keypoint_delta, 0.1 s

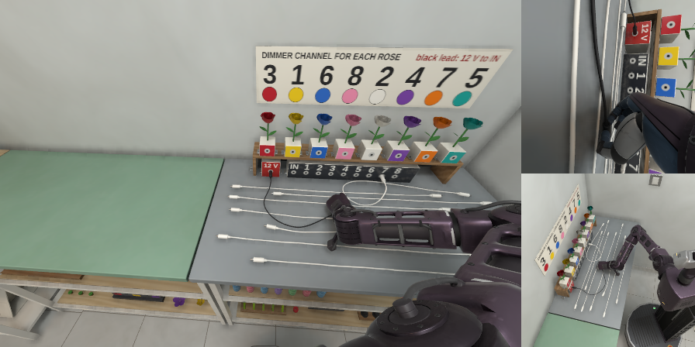R 268 540 400, 63 70 34, -45 -4 89, 4, tips 14 27 91, 15 49 92, 5 37 63, -8 34 55, -18 33 50. Base. Camera 542, 0 68 73, 100 0 0

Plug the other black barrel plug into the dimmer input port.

R500500500498501504502501496t501508495i501492494m500500498r500500498l500500499 B500500500
